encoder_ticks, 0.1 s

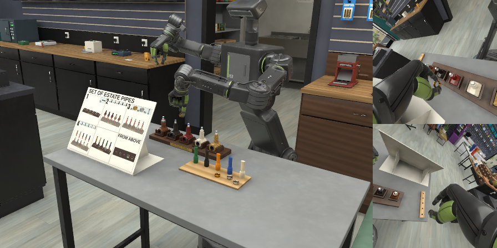R joints 110 73 -70 128 -92 96 -126, 382 -278 352, 0 0 -100, 100 0 0, 6, tips 15 32 124, 15 62 125, 7 44 74, -10 40 66, -21 39 59. L joints 77 29 -71 88 108 -80 -52, 451 32 175, -1 0 -100, 33 95 0, 8, tips 15 -31 124, 16 -62 125, 6 -45 64, -10 -42 57, -21 -41 52. Torso joints 471. Base. Camera 1250 1250 642, -53 -78 -34, -83 56 1
3297,2873,1251,3503,1002,3141,619,6,15,32,124,15,62,125,7,44,74,-10,40,66,-21,39,59,2926,2373,1245,3048,3273,1140,1454,8,15,-31,124,16,-62,125,6,-45,64,-10,-42,57,-21,-41,52,471,0,0,2048

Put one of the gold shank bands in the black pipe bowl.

3297,2874,1251,3503,1002,3140,618,6,15,31,124,15,62,126,7,44,74,-10,40,66,-21,40,59,2941,2285,1231,3015,3269,1136,1456,0,16,-37,123,17,-56,123,6,-45,65,-11,-42,58,-21,-40,53,471,0,0,2048
